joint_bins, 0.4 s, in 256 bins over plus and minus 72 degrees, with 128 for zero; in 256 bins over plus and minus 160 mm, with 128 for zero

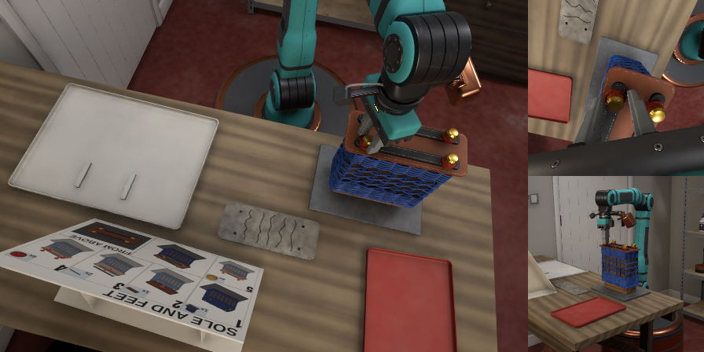R joints -14 -16 105 0 90 -96, 483 105 269, 0 0 -100, -94 -35 -1, 31. Base. Camera 823 -96 826, -41 2 -91, -6 100 5

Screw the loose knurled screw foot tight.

128 128 128 128 128 42 72 128 128 128
